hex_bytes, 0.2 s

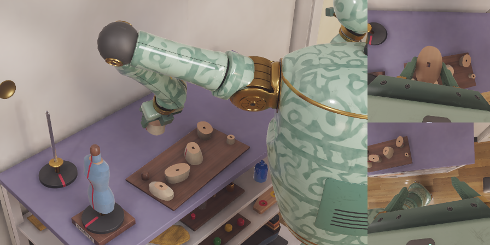R 419 850 1402, -30 92 24, 62 0 78, 110. L -82 983 1307, -26 83 50, 89 0 46, 56. Base. Camera 1173, 0 60 80, 100 0 0

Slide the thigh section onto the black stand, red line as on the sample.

8008008008008008000008DE6B57C992880C672848800800800
